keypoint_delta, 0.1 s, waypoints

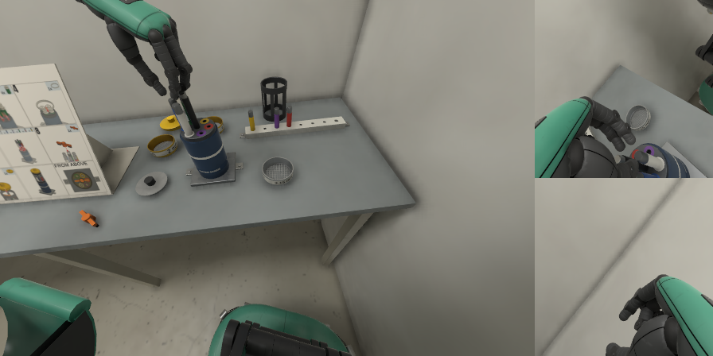R 175 -299 262, 13 82 56, 19 -58 80, 17, tips 15 24 124, 15 70 126, 6 43 74, -10 40 66, -22 39 60. L -184 143 324, 0 100 0, -98 0 21, 15, tips 15 -32 124, 24 -62 125, 6 -62 125, -10 -41 59, -22 -40 54. Base. Head 13 38. Camera 387, -4 78 62, 100 5 0

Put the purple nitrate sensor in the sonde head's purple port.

R501499500498503494500498502t500500500i500500500m500500500r500501500l500500500 L513486510494500497504500503t499501500i500500500m500500500r500500504l501501503 B500499500 E498499
